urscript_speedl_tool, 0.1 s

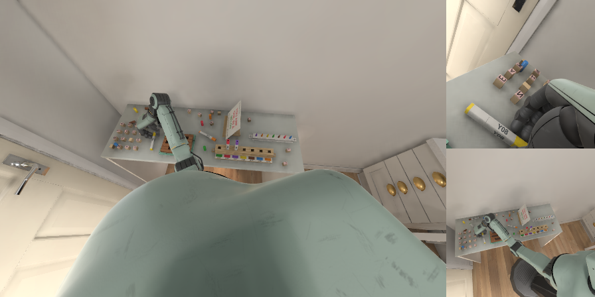R -402 719 472, 0 100 -1, -100 0 -5, 21, tips 20 36 149, 31 76 150, 8 76 150, -13 48 79. Base. Head -33 62. Camera 739, 0 88 47, 100 0 0

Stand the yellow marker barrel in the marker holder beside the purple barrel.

speedl(in_tool([0.000, 0.000, 0.000, 0.00, 0.00, 0.00]), a=5)
rq_move(207)
set_thumb([0.000, 0.000, 0.000])
set_index([0.000, 0.000, 0.000])
set_middle([0.000, 0.000, 0.000])
set_ring([0.000, 0.000, 0.000])
set_base([0.000, 0.000, 0.00])
set_head([0.00, 0.00])
